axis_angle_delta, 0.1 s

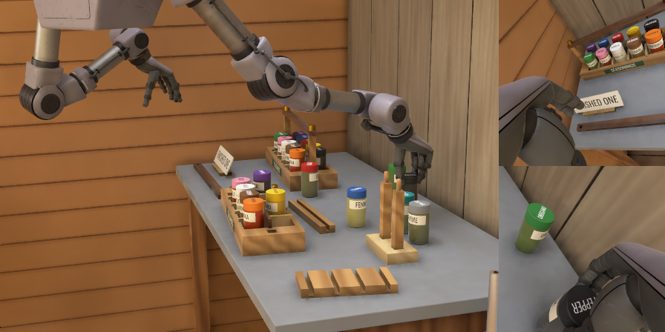R 629 -406 96, 0 0 -100, 100 -5 0, 40, tips 15 17 124, 23 73 126, 5 72 126, -12 41 58, -27 38 54. L 385 300 266, 0 0 -100, -100 0 0, 96, tips 15 12 123, 26 -105 124, 5 -106 125, -16 -106 122, -40 -102 103. Base. Camera -903 -1430 588, 67 71 -24, 72 -69 -3

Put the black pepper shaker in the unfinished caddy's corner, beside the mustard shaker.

right position: -1.3 0.3 3.6; rotation: 0.00 0.00 1.00 4.0; gripper: 2.6; thumb: 0.2 2.4 -0.5; index: -0.1 -1.2 -0.2; middle: 0.0 -1.2 -0.3; ring: 0.0 0.1 -0.1; little: 0.0 0.1 -0.1
left position: 0.0 0.0 0.0; thumb: 0.0 0.0 0.0
base: 0.0 0.0 0.0
